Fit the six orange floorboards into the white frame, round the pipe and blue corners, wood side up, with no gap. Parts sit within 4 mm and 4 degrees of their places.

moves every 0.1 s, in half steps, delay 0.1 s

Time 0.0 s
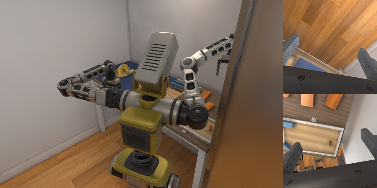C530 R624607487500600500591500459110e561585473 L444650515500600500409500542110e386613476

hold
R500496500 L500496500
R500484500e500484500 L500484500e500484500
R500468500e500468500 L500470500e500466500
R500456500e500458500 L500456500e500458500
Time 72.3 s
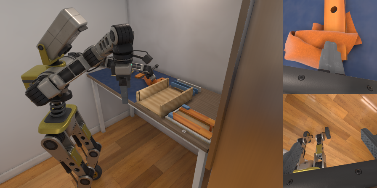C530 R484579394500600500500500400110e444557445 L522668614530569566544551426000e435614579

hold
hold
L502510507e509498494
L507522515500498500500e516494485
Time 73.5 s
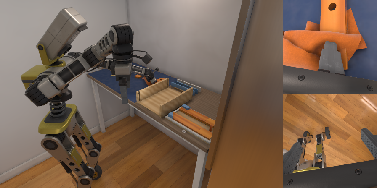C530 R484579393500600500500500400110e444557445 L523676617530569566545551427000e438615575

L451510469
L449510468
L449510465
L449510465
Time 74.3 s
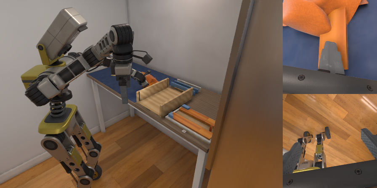C530 R484579393500600500500500400110e444557445 L504676604531568566545551427000e424613590

L449510465
L449510465
L448510467
L446510465
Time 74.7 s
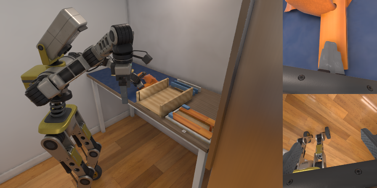C530 R484579393500600500500500400110e444557445 L494676597531568566545551427000e419612593

L446510465
L449510465
L449510465
L446510465
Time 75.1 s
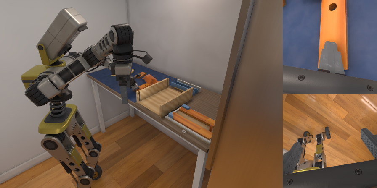C530 R484579393500600500500500400110e444557445 L484676589531568566545551427000e415612595

L446510465
L446510465
L448510467
L451510469
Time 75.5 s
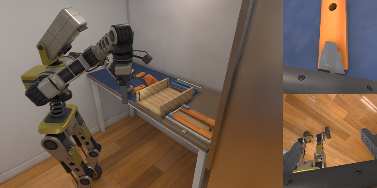C530 R484579393500600500500500400110e444557445 L474676582531568566545551427000e413613596

L462510474
L473510483
L484510491
L491510496
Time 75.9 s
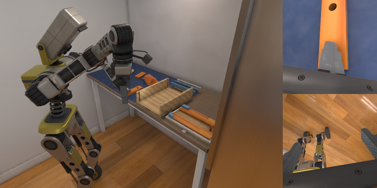C530 R484579393500600500500500400110e444557445 L467676577530568567545551427000e412614596

hold
hold
L492500497494500505500
L492488497490500507540
L498464499484498508540
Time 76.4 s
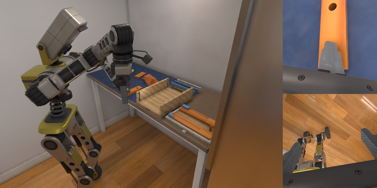C530 R484579393500600500500500400110e444557445 L466676577530570565544551426000e411614596

L501446498478498509540
L506448505470494510540
L512462514463490510540
L522482521456484510512
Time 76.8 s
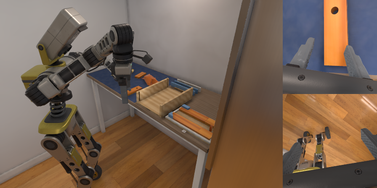C530 R484579393500600500500500400110e444557445 L466667577523581554543541420072e407606600

L527498525452478512500
L531504525451474513500
L533504526451474513500
L529508524456476512500e512496497
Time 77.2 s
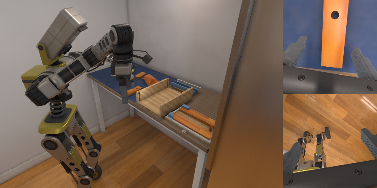C530 R484579394500600500500500400110e444557445 L472665582510596526553517417084e404602602

L523514519463480513500
L513530512478488509500
L505546506489494505500
L500542503
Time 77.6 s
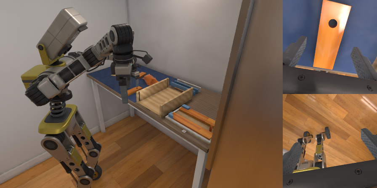C530 R484579394500600500500500400110e444557445 L477668586500600500564500423084e407603601

L502526501
L500512500500500500500
hold
hold
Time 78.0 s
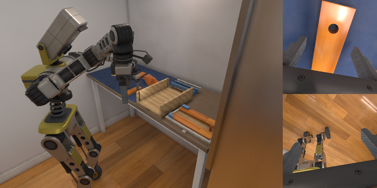C530 R484579394500600500500500400110e444557445 L477675586499600498565499424084e408605600

hold
L500510500503500500500
L498520499
L498524499503498500500
L498520499504498498500
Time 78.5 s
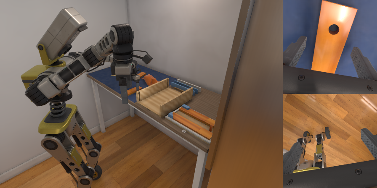C530 R484579394500600500500500400110e444557445 L477677586499600499565500424084e409605600

L498512499
hold
hold
L500500500500500500460
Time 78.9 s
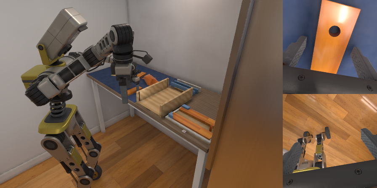C530 R484579394500600500500500400110e444557445 L477680586500600501566501425084e409606600

L500500500500500500460
L500500500500500500460
L500500500500500500490
L500500500500500500490
L500500500500500500490
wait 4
L500488500
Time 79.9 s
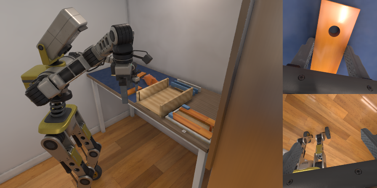C530 R484579394500600500500500400110e444557445 L477680586500600501566501425056e409606600

L500470500
L498440499
L490416500
L474394501
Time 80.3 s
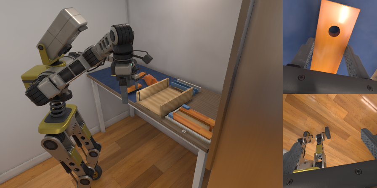C530 R484579394500600500500500400110e444557445 L476671586500600501566501425056e408604600

L453388500
L434400499497500500500
L425420497
L430442498
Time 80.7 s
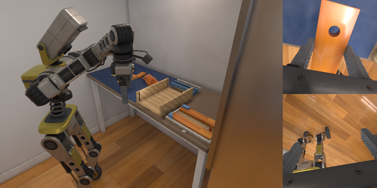C530 R484579394500600500500500400110e444557445 L466649586501600500566500425056e398595604

L441460499
L458474499
L474486498
L488494499
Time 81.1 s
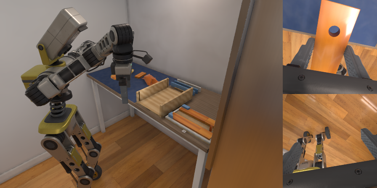C530 R484579394500600500500500400110e444557445 L454641586500600500566500425056e386589606

hold
hold
B501500499
B506500495
B515500488
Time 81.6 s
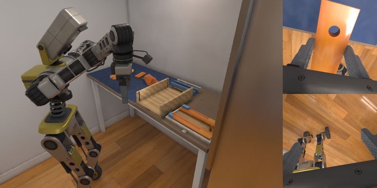C530 R484579393500600500500500400110e445557445 L454640586500600500566500425056e384588606

B526500479
B536499471
R504502498 L504500498 B545498463
B552498456
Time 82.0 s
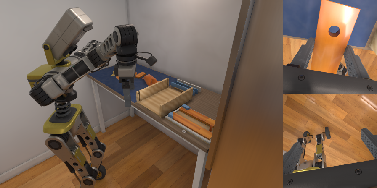C530 R489579387500600500495500400110e453557440 L470640580500600500561500421056e402588605

R500502497 B558497451
L503500500 B563497447
B567497445
B568497443
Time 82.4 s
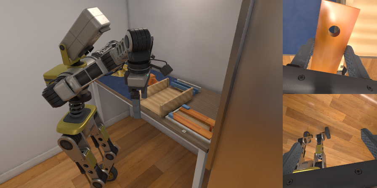C530 R499579369500600500480500402110e471557427 L508641563500600500549500413056e445588597

B567496443
B565496445
B562497449
B556498453
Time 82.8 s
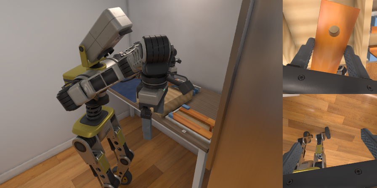C530 R508579346500600500464500407110e490557408 L550641536500600500534500406056e493588580

B549498459
R497498500 B541498466
B531499474
B521500482
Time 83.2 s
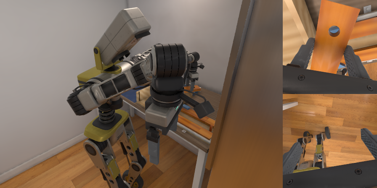C530 R513579328500600500453500412110e503557392 L578641511500600500522500402056e527589562

R499498504 L496498505 B511500490
hold
hold
hold
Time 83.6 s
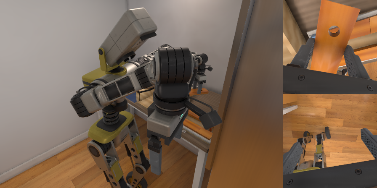C530 R514579323500600500449500414110e506557387 L585641504500600500518500402056e536588556

hold
hold
hold
hold
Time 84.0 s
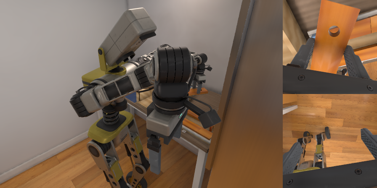C530 R513579323500600500450500414110e506557388 L585640504500600500518500402056e536588557

L502502491500506500500
L503506480500512500500
L506514462500524500500
L509520444500536500500
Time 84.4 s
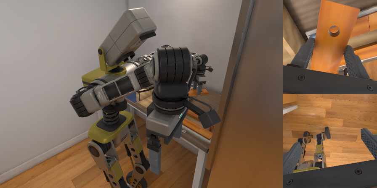C530 R513579323500600500449500414110e506557387 L586641501500600500512500401056e537589556

L512526427500546500500
L513528415500554500500
L514530411500556500500
L514532411498556499500
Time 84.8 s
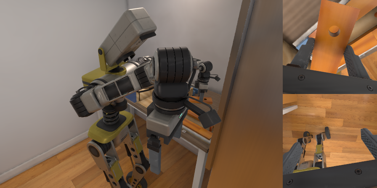C530 R514579323500600500449500414110e506557387 L588647485499600500476500403056e548596547

L514532411500556497500
L514530413500556497500
L512526422500550500500
L509526437500540500500
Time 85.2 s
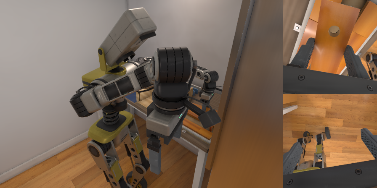C530 R514579323500600500449500414110e506557387 L591654466500600500439500421056e559604533

L505534456500528500500
L503544475498516499500
L503540490498506499500
L500526497500502500500
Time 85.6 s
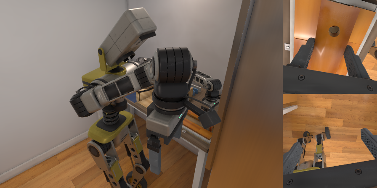C530 R514579323500600500449500414110e506557387 L592663458500600500425500434056e562609524

L500510500
hold
L500500500
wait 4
L497498500
hold
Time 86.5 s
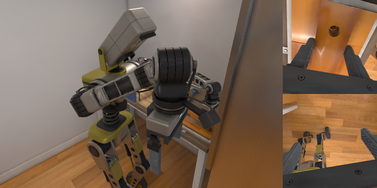C530 R513579323500600500449500414110e506557387 L593665458500600500425500434056e562610523

hold
hold
L503504502
L503510502500498500500
L502516501
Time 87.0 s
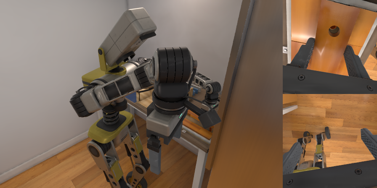C530 R513579323500600500449500414110e506557387 L592665458500600500425500434056e562610523

L500520500
L500524500
L500526500
L500524500
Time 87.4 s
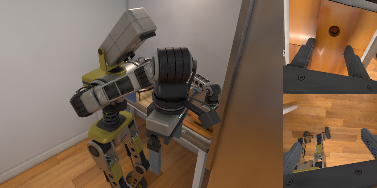C530 R513579323500600500449500414110e506557387 L593669458500600500425500433056e562612523

L500518500
L500512500
L500510500
L500510500
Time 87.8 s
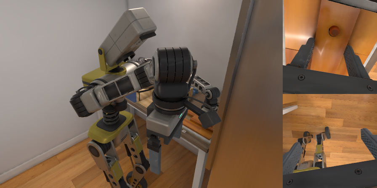C530 R513579323500600500449500414110e506557387 L593674458500600500425500433056e561613523

L500510500
hold
hold
hold
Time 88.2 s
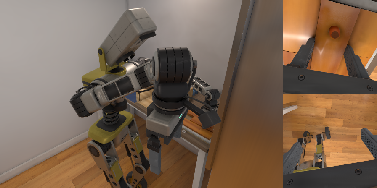C530 R514579323500600500449500414110e506557387 L593676458500600500425500433056e561614523

L500500500500500500510
L500500500500500500507
hold
hold
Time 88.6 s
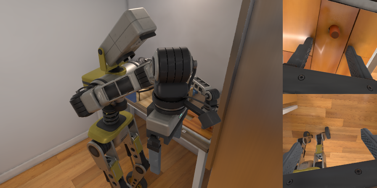C530 R513579323500600500449500414110e506557387 L593676458500600500425500433063e561614523

L500496500
L500486500
L500472500
L500456500e506478502
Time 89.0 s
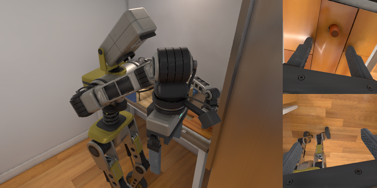C530 R513579323500600500449500414110e506557387 L593674458500600500425500433063e561614523

L500448500
L500450500502500501500
L500462500
L500474500
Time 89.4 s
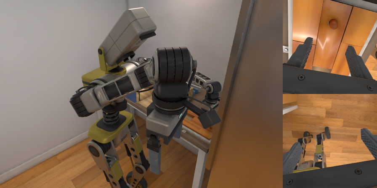C530 R513579323500600500449500414110e506557387 L593663458500600500425500433063e562609523

L500486500
L500494500
hold
hold
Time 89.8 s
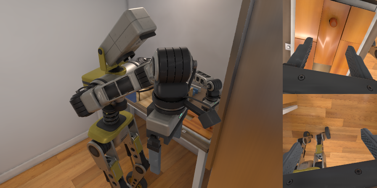C530 R513579323500600500449500414110e506557388 L593661458500600501425500433063e563608523

L499490502
L499474502
L496450502
L495430504
L494406505
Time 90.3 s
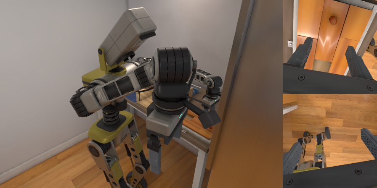C530 R514579323500600500449500414110e506557388 L592655458500600501425500433063e563606524

L491388506
L490380507e508438503
Re500504500 L490382507e506420502
L491390508e500420500
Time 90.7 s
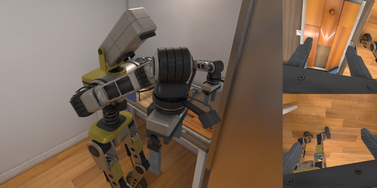C530 R514579323500600500450500414110e506557387 L590632460500600500425500433063e564597524

L494404505499500502500e497430500
L495424504e496444499
L495442504e496460499
L498462503e497472498
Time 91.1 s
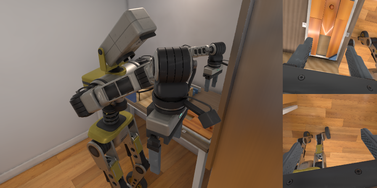C530 R513579323500600500449500414110e506557387 L589611461500600500425500433063e564582524

L499476502e498478496
L500488500
hold
hold
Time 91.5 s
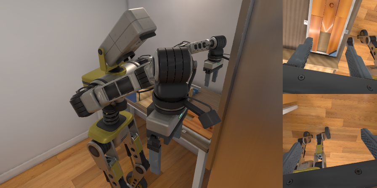C530 R513579323500600500450500414110e506557387 L588605461500600500425500433063e564577524

hold
B497500497
B489500489
B478500476
R494498501 L496498499 B466501463
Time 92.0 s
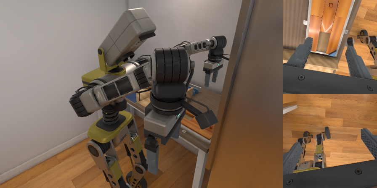C530 R511580323500600500448500414110e503557388 L588606460499600500425499434063e563577523

R493498500 B455502451
B447503442
R496498502 B441504435
L497500500 B437504431
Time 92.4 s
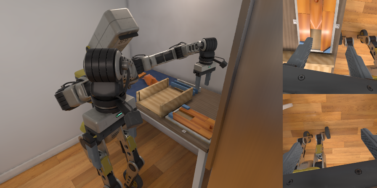C530 R477579327500600500437500422110e479557392 L572606452499600500416500445063e557577518

B434504428
R499500502 L500500500 B434504428
B436504430
B441504435
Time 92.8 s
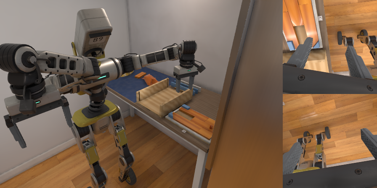C530 R427579343500600500422500437110e444557406 L547605445500600500407500464063e546577512

B448503442
B456503451
R504500498 B465502461
L503500500 B476501473
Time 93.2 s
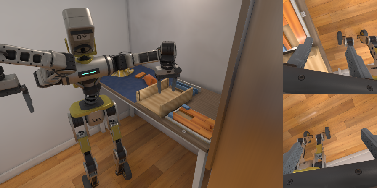C530 R390579364500600500412500452110e417557422 L526605443500600500402500481063e537577509

B488500486
R505502496 L503502500 B497500499
B501500510
B501499519
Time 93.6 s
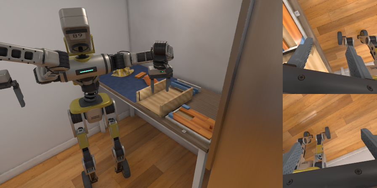C530 R380579371500600500410500457110e410557428 L520605443500600500401500486063e534577509

B500499527
R500500500 L500500503 B499500535
B499500543
B500500551
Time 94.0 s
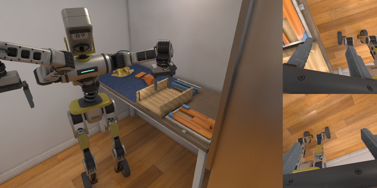C530 R391579369500600500414500450110e416557429 L525605452500600500402500479063e534577519

R502500501 B500500558
L500498500 B500500564
B500500570
R502498501 L500500503 B500500575
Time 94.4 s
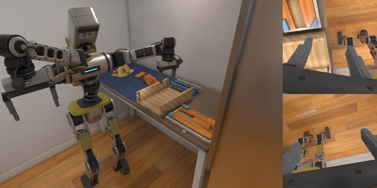C530 R416580368500600500423500436110e430557431 L533606473500600500407500463063e530578540

B500500578
L500500500500498500500 B500500580
R500500500 L500500500 B500500582
B500500583
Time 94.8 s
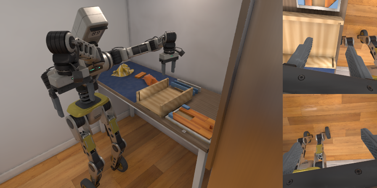C530 R448579375500600500440500420110e447557439 L537606504500600500419500442063e519578568

B500500582
B500500581
B500500579
B500500575
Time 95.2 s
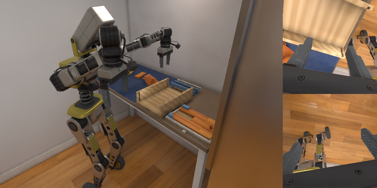C530 R479579389500600500462500408110e463557451 L534606536500600500436500423063e501578594

B500500570
B500500566
R498500499 B500500560
B500500553
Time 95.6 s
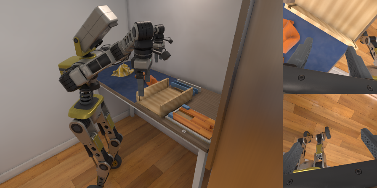C530 R503579407500600500482500402110e474557465 L525606563500600500454500411063e480578613

R500500497 B500500545
R500500497 B500500537
L501500498 B500500529
B500500520
